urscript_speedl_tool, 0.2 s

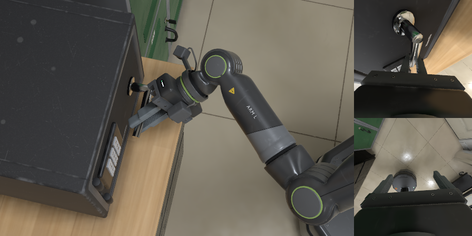R 558 1005 966, 0 100 0, 85 0 53, 110. L -84 1055 334, -78 49 -38, 57 81 -13, 17. Camera 2104, -1 95 31, 100 1 0

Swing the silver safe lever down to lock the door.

speedl(in_tool([-0.002, 0.002, -0.001, 0.00, 0.00, 0.00]), a=5) # right
rq_move(0) # right
speedl(in_tool([0.018, 0.024, 0.018, -0.18, 0.25, -0.28]), a=5) # left
rq_move(255) # left
